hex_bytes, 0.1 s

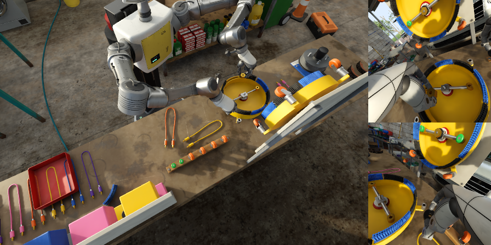R 239 852 509, 18 95 25, 81 0 -59, 15, tips 16 29 123, 17 72 124, 7 48 68, -11 46 61. L 340 809 706, 0 100 0, -86 0 52, 10, tips 16 -32 134, 17 -68 135, 7 -48 68, -11 -47 60. Base. Camera 1024, 0 90 44, 100 0 0

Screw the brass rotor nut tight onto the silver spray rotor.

7FC7FB7FC800800800FFF8008008008008008008008008008008008008058057FC800800800FFF8008008008008008008008008008008008008498F7847
